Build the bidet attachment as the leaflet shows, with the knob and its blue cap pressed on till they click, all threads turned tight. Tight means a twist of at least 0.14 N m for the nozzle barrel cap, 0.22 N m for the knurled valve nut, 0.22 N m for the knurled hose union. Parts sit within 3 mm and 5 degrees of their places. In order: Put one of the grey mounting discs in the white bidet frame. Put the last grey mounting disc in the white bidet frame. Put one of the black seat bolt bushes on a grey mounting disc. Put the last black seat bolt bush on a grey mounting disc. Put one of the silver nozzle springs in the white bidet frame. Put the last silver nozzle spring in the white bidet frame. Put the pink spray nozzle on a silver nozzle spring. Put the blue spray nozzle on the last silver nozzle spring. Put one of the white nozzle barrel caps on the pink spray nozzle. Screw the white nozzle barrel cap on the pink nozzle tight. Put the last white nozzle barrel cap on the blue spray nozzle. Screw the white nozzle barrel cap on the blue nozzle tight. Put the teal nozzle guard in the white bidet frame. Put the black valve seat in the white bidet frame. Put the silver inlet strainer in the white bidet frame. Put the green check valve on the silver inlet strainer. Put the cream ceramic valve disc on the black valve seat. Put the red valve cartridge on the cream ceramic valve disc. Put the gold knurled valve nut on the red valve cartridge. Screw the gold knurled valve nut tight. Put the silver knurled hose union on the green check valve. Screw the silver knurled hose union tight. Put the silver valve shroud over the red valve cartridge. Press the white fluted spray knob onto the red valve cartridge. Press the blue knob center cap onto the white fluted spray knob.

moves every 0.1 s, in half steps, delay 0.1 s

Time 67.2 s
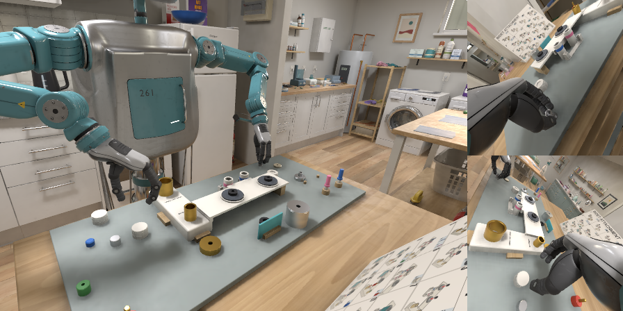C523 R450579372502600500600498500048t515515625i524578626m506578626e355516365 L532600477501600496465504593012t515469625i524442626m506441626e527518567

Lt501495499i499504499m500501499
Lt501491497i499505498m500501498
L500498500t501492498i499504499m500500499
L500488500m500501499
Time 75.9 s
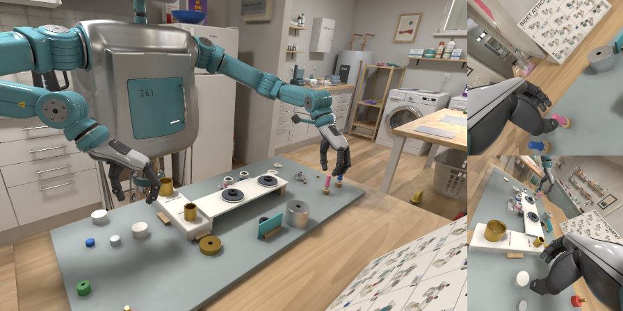C523 R450579372502600500600498500048t515515625i524578626m506578626e355516365 L581584429502600496450505586027t515474624i523433625m506433625e539536518

L499516499
L500516500
L500514500
L500510500
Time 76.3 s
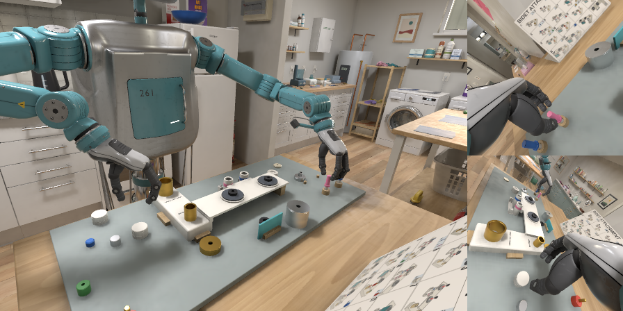C523 R450579372502600500600498500048t515515625i524578626m506578626e355516365 L580589429502600496450505586027t515474624i523433625m506433625e538537518

hold
L500502500
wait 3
Lt500495500i500504500m500505500
hold
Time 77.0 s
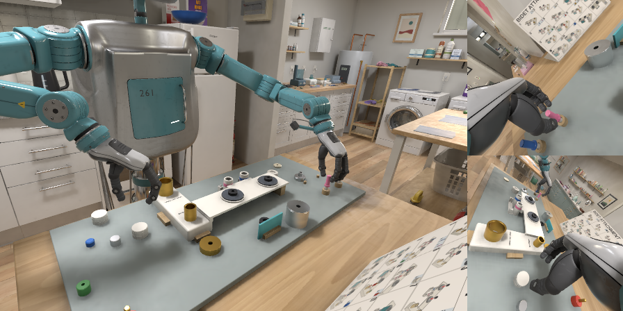C523 R450579372502600500600498500048t515515625i524578626m506578626e355516365 L580590429502600496450505586027t515474624i523433625m506433625e538538518

Lt500495500i500505500m500505500
Lt500496500i500505500m500506500
Lt500496500i500505500m500505500
Lt500496500i500505500m500506500
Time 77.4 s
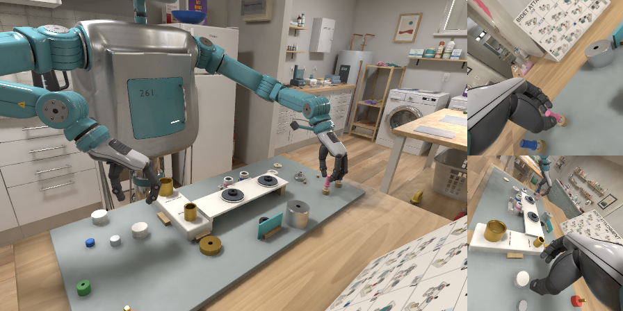C523 R450579372502600500600498500048t515515625i524578626m506578626e355516365 L580590429502600496450505586017t515469624i523437625m506438625e538538518

Lt500496500i500505500m500506500
Lt500496500i500505500m500506500
Lt500501500i500505500m500500499
Li500506500
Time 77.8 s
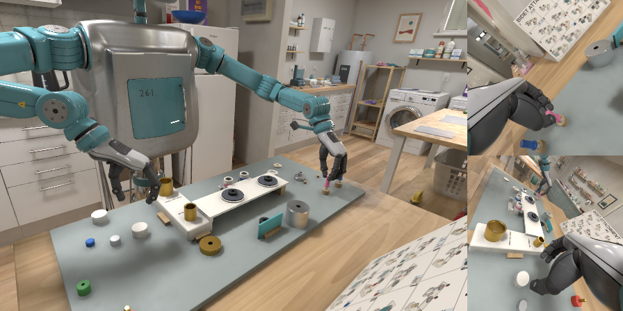C523 R450579372502600500600498500048t515515625i524578626m506578626e355516365 L580590429502600496450505586007t516466625i524444626m506444626e538538518

Lt500494498i500501499m500504498
Lt500490498i499501499m500506499
L500496500t500492499i499499499m500505500
L500488500i499501499
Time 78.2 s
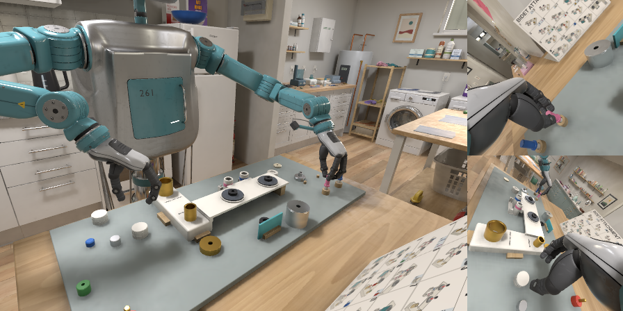C523 R450579372502600500600498500048t515515625i524578626m506578626e355516365 L580590429502600496450505586006t515466625i524446626m507445626e538538518

L500476500t500494498m499504498
L500468500
L490460498
L473452495
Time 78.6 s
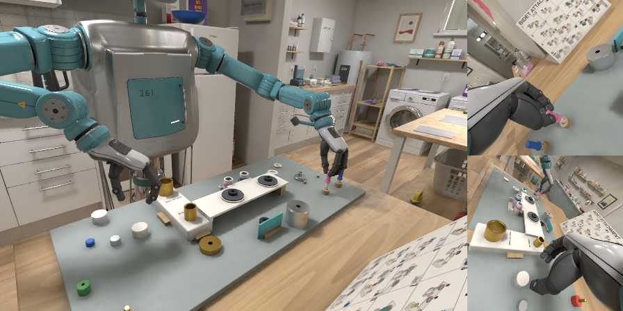C523 R450579372502600500600498500048t515515625i524578626m506578626e355516365 L580586429503600496450505586006t515466625i523445625m506445626e539536519

L449452494e507482516
L422460489501502501500
L405468489501504501500t500493498m500504498
L398474487i500503499m500505498
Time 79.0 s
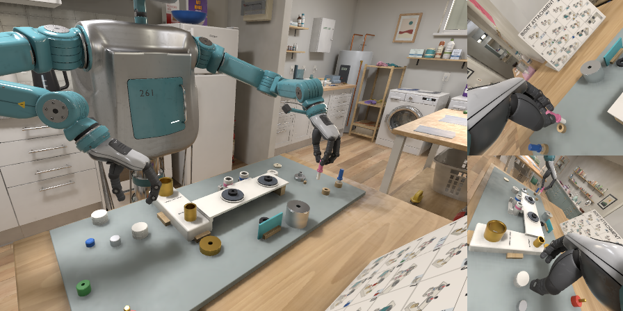C523 R450579372502600500600498500048t515515625i524578626m506578626e355516365 L570575428503600496450505587005t516465625i523445625m506445626e540533521

L397478486499504501500t500492498
L397482486
L397486486501504501500
L397488486501504501500
